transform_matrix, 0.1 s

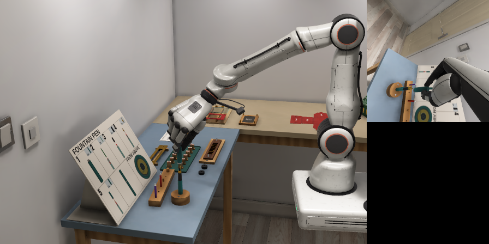R 591 31 210, 39 -21 -90, 55 83 4, 4, tips 22 48 176, 23 82 178, 10 64 89, -14 61 80, -31 60 72. Base. Camera 358 1523 863, 13 -93 -35, -99 -13 -3
matrix: -0.740 0.551 0.386 0.591 0.510 0.834 -0.211 0.031 -0.438 0.041 -0.898 0.210; gripper: 0.004; thumb: 0.022 0.048 0.176; index: 0.023 0.082 0.178; middle: 0.010 0.064 0.089; ring: -0.014 0.061 0.080; little: -0.031 0.060 0.072
base: 0.000 0.000 0.000

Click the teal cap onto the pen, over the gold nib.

matrix: -0.743 0.547 0.385 0.588 0.510 0.836 -0.202 0.039 -0.433 0.046 -0.900 0.210; gripper: 0.000; thumb: 0.023 0.058 0.173; index: 0.025 0.071 0.175; middle: 0.009 0.064 0.089; ring: -0.014 0.062 0.079
